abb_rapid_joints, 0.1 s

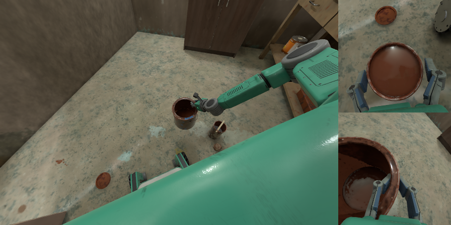R joints 76 53 45 105 -14 46 110, 496 -369 374, 74 5 -68, 21 -96 16, 8. L joints -23 39 118 72 -70 42 135, 63 384 97, 57 7 -82, 12 -99 0, 116. Torso joints 16. Base. Head -22 57. Camera 106 -28 1006, 50 -20 -84, -38 -93 0
T_ROB_R: MoveAbsJ [75.7,53.1,45.3,105.2,-14.4,46.2,109.8], vmax, fine, tool0;
T_ROB_R: g_MoveTo 7.8;
T_ROB_L: MoveAbsJ [-23.1,39.1,117.6,71.8,-69.6,41.5,135.5], vmax, fine, tool0;
T_ROB_L: g_MoveTo 116.0;
Set_torso [16.3];
Set_base [0.0,0.0,0.0];
Set_head [-22.1,57.1];

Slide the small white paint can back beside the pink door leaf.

T_ROB_R: MoveAbsJ [76.0,54.1,45.5,105.7,-14.7,44.8,110.5], vmax, fine, tool0;
T_ROB_R: g_MoveTo 0.9;
T_ROB_L: MoveAbsJ [-23.1,39.0,117.5,71.5,-70.1,41.7,136.0], vmax, fine, tool0;
T_ROB_L: g_MoveTo 76.0;
Set_base [0.0,-0.1,0.0];
Set_head [-21.9,57.0];
